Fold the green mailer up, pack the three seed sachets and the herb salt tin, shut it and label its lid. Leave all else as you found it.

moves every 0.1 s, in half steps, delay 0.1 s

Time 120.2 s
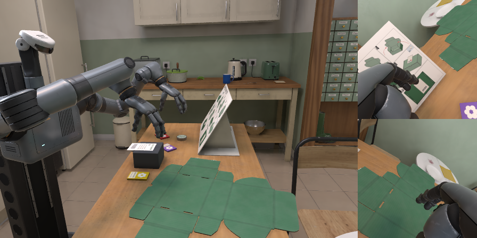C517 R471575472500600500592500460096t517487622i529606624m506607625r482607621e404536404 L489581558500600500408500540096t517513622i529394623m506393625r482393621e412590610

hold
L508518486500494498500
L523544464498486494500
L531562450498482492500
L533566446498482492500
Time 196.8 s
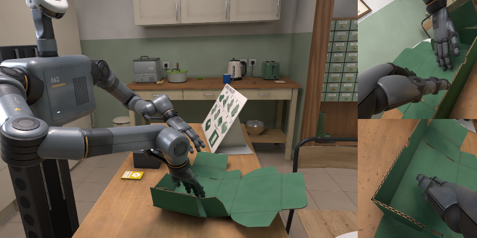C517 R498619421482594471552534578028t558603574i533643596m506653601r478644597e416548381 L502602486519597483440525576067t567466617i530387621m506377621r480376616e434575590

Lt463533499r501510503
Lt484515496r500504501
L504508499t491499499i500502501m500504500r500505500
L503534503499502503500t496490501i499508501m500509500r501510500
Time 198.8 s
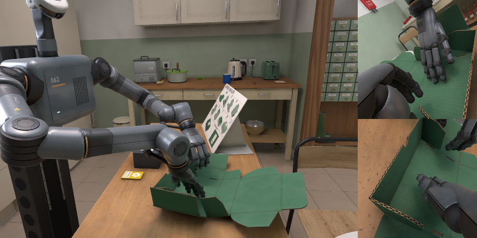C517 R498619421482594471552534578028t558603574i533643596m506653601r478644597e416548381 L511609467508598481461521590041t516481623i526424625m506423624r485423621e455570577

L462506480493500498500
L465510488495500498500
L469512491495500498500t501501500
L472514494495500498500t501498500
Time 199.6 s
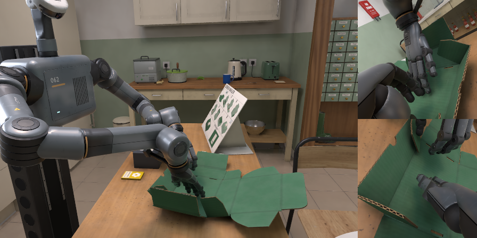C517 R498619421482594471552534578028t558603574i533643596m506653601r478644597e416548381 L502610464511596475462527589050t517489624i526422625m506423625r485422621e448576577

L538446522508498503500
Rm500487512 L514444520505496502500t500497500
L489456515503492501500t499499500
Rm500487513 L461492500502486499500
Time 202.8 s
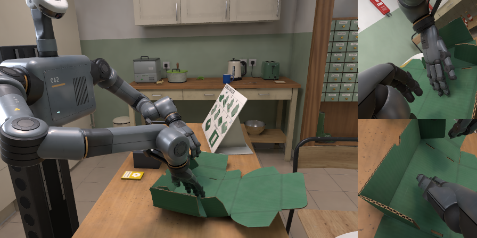C517 R498619421482594471552534578028t558603574i533643596m506653601r478644597e416548381 L507600467523595479457530585045t517484624i526422625m506423625r485422621e449575578

L597520523499518470500
L596520521501520470500
L596522521500520468500
L598522520499520468500
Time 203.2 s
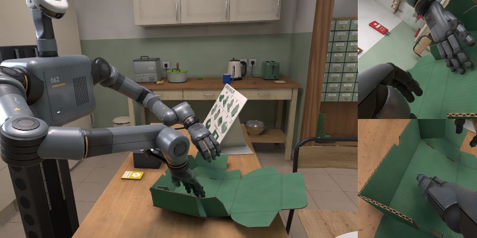C517 R498619421482594471552534578028t558603574i533643596m506653602r478644597e416548381 L528604471541587474478537590045t517484624i526422625m506422625r485422621e454568580

Rm500488512 L598522520499520468500
L596522521499518470500
L584526517499514475500
L568530510497510482500
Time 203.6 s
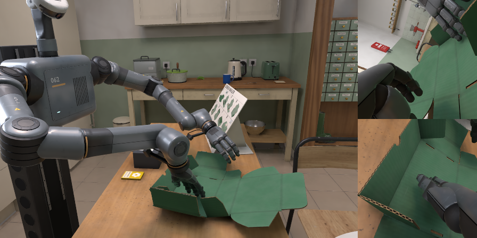C517 R498619421482594471552534578028t558603574i533643596m506653601r478644597e416548381 L548608476556576466500541591045t517484624i526422625m506422625r485422621e466554578

L541536501496506491500
L521536494495502498500
L512538491496500500500
Rm500487512 L512536491496500500500
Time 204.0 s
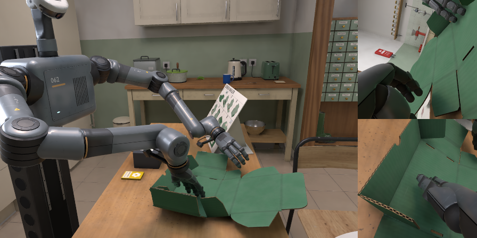C517 R498619421482594471552534578028t558603574i533643596m506653601r478644597e416548381 L556615476559571462506544590045t517484624i526422625m506422625r485422621e474547569

L510538488496500501500
L509530484496500501500
L500518477
L490512474
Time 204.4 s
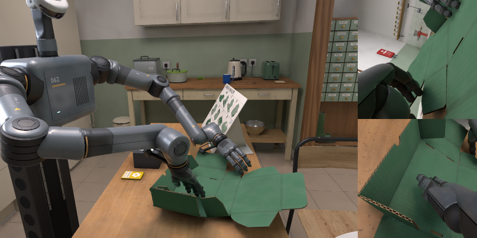C517 R498619421482594471552534578028t558603574i533643596m506653601r478644597e416548381 L558620474560569460506546588044t515483623i526422625m506422625r485422621e475552563

L484500474503500501500t503502500
L482486481505502502500
Rm500488512 L476474483510506505500t504500500
L471468481511508506500t504498501
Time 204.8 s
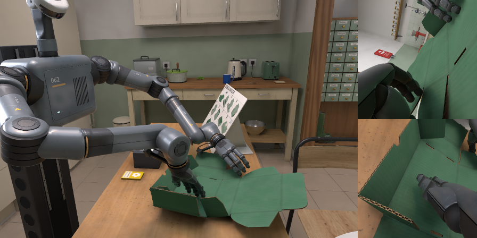C517 R498619421482594471552534578028t558603574i533643596m506652602r478644597e416548381 L555618470559571461506544590048t515487623i526422625m506422625r485422621e474553564

L467468476512512508500t504496501
L466472472514514509500t504494501
L466478468515514511500t505493500
L467484463516514513500t504493500
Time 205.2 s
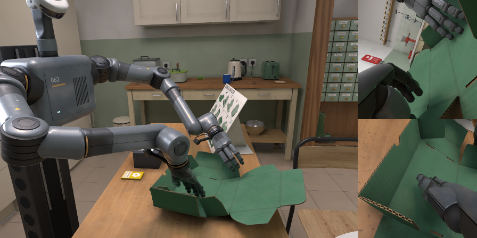C517 R498619421482594471552534578028t558603574i533643596m506653602r478644597e416548381 L548612466552578464512535593048t517486624i526422625m506422625r485422621e477542566

L473484463515514511500
Rm500488512 L478490459512512510500t501497500
L483498457509508507500
L488504453504504505500t500498499
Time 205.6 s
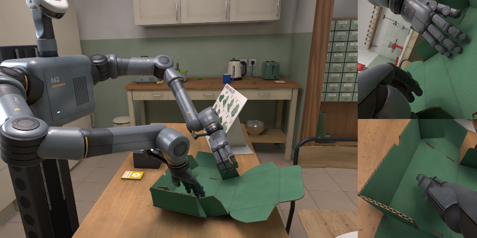C517 R498619421482594471552534578028t558603574i533643596m506653601r478644597e416548381 L542609458543584468519527595044t519483624i526422625m506422625r485422621e482528557

L493514453497502503500t499498499
L496522456493500503500
L502526465490500502500t498498500
L504528473488500502500t499499500
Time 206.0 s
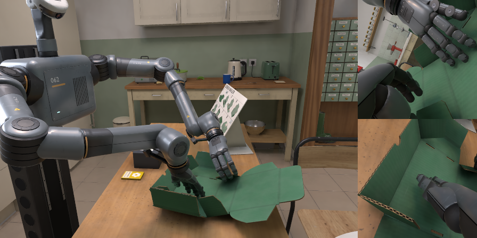C517 R498619421482594471552534578028t558603574i533643596m506653601r478644597e416548381 L540612449540585465519529594044t518483623i526422625m506422625r485422621e483530550

L505528479486500503500t499499500
L504524483488500502500t499500500
L506500504500500500500
Rm500487512 L507476523512500498500t500501500
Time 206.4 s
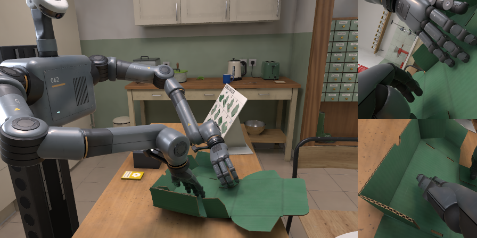C517 R498619421482594471552534578028t558603574i533643596m506653601r478644597e416548381 L540616445539582458519537591043t516482623i526422625m506422625r485422621e483538547

L509468535518506502500
L508482538520512507500
L514492537520518514500t501501500
L516502537520520518500
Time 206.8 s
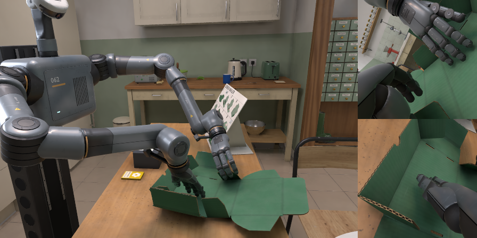C517 R498619421482594471552534578028t558603574i533643596m506652602r478644597e416548381 L541611453535588467524526594044t516483623i526422625m506422625r485422621e484525546

L516504537520522518500
L514508535520522518500e500510455
L515508535521522520500e500532461
Re513502512 L513510534520520518500e498548467
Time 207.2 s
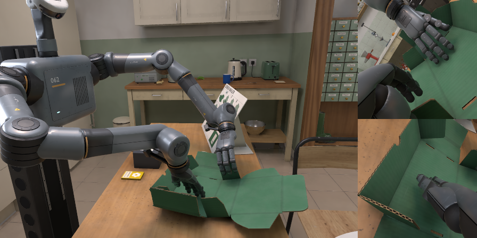C517 R498619421482594471552534578028t558603574i533643596m506653601r478644597e416548381 L543611462519595476536516592045t517483623i526422625m506422625r485422621e485520535

L507506519513512512500
hold
hold
hold
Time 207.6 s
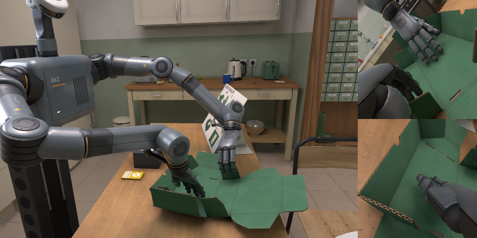C517 R498619421482594471552534578028t558603574i533643596m506653601r478644597e416548381 L544612466510598482542512590045t517484623i526422625m506422625r485422621e484527530

Rm500488512 Lt500497500i500503500m500503500r500503500
Lt500495500i500505500m500505500r500505500
Lr500505500
Lt500496500i500505500m500505500r500505500
Lt500497500i500505500m500505500r500505500
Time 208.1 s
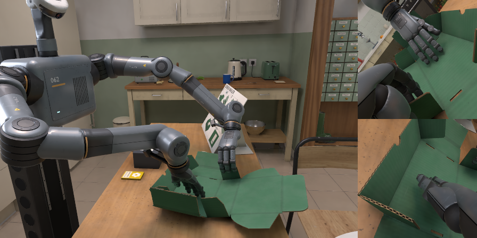C517 R498619421482594471552534578028t558603574i533643596m506653601r478644597e416548381 L544612465510598482541512590036t517479623i526427625m506427624r485427621e484527530

Lt500497500i500505500m500505500r500505500
Lt500497500i500505500m500505500r500505500
Lt500497500i500505500m500505500r500506500
Lt500496500i500505500m500505500r500505500
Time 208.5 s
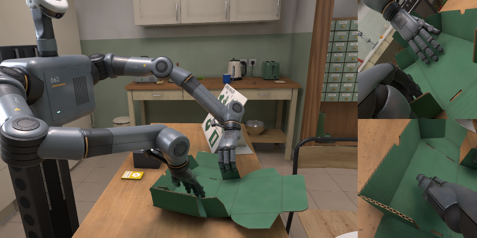C517 R498619421482594471552534578028t558603574i533643596m506653601r478644597e416548381 L544612465510598482541512590027t517476623i525433625m506433625r486433621e484527530

Li500505500m500505500r501506500
Lt499496500i500505500m500505500r501506500
Lt499496500i499505500m500505500r501506500
Lt500496500i499505500m500505500r501506500
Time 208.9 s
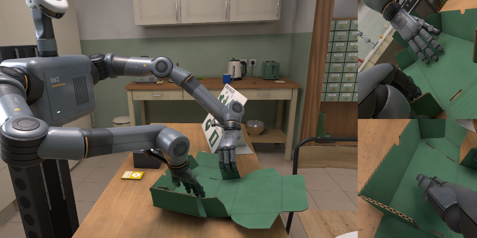C517 R498619421482594471552534578028t558603574i533643596m506653601r478644597e416548381 L544612465510598482541512590017t517472623i525439625m506439625r486440621e484527530

Lt500496500i499506500m500505500r501506500
Lt500496500i499506500m500505500r501506500
Lt500496500i499506500m500505500
Lt500495500m500505500
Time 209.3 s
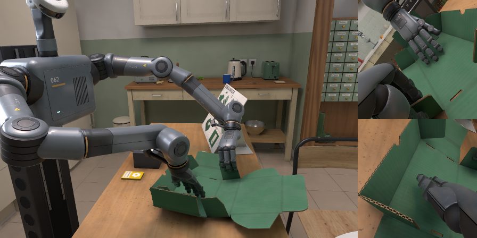C517 R498619421482594471552534578028t558603574i533643596m506653601r478644597e416548381 L544612465510598482541512590006t517467623i524445625m506445625r487447621e484527530

Lt500495500
Rm500487513 Lt500499500i500502499m500501500
Lt501494498i500505498m500501499r500504499
Lt501489496i499508497m500503498
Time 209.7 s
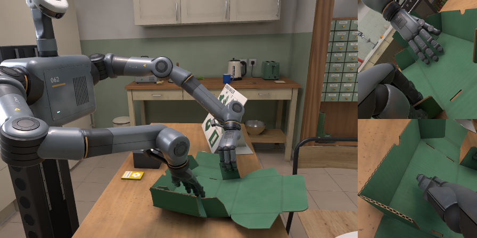C517 R498619421482594471552534578028t558603574i533643596m506653601r478644597e416548381 L544612465510598482541512590001t517465624i524448625m506448625r487448621e484527530

L504504499t502484494i499510496m500504497
Li499509497
Lm500504498
Lr500504498
Li499509496
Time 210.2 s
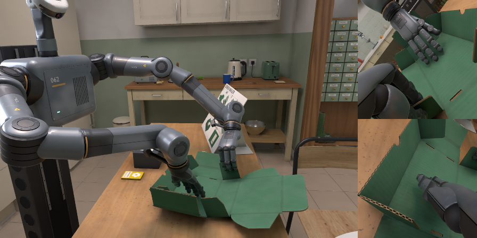C517 R498619421482594471552534578028t558603574i533643596m506653602r478644597e416548381 L544612465510598482542512590000t517464623i524449625m506449624r487449622e484527530

hold
hold
hold
Rm500488512
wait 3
Rm500488512
hold
hold
Rm500488511 L491502504500498489500
L475500507500498478500e502438561
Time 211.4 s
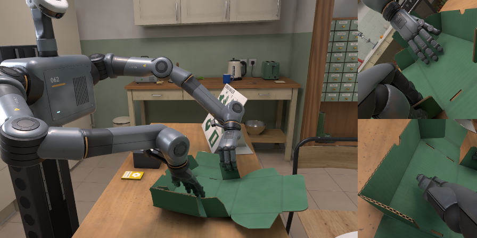C517 R498619421482594471552534578028t558603574i533643596m506653601r478644597e416548381 L544612465511598482542512590000t517464623i524450624m506449624r487450621e484527530

L465500509499500475500e501454575
Rm500488512 L463504510497502475500e496478579
L466510511496502478500t503484495i499508497m500503499r500502499
Rm500488512 L466514513494502479500
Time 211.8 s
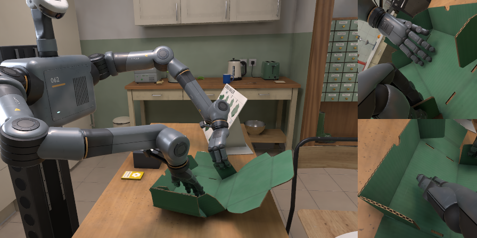C517 R498619421482594471552534578028t558603574i533643596m506653601r478644597e416548381 L537611467530593480543505590000t516465623i524450624m506450624r487450621e484517544

L466518513494500479500
L469524514494500479500
L469528514494502479500
L471532513494500479500
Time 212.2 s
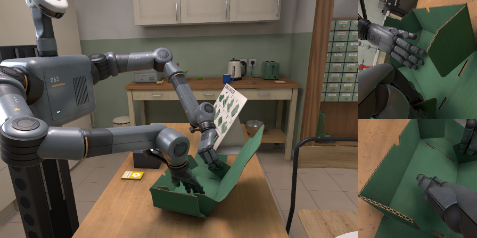C517 R498619421482594471552534578028t558603574i533643596m506653601r478644597e416548381 L531613469546585475545502589000t515464623i524450625m506449624r487450621e481520558

L476536511495498481500
L485536510494498485500
L494532507497496493500
L501528502500494500500
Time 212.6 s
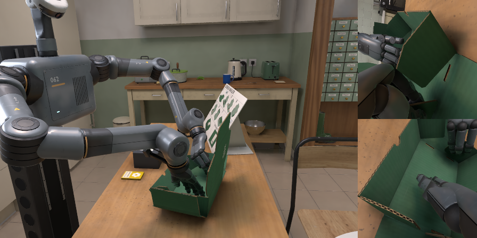C517 R498619421482594471552534578028t558603574i533643596m506653601r478644597e416548381 L527617471558577472545499590000t515464623i524450625m506449624r487450621e477532570

L504524500499494503500
hold
L508518503501498504500t505484495r500502499
hold
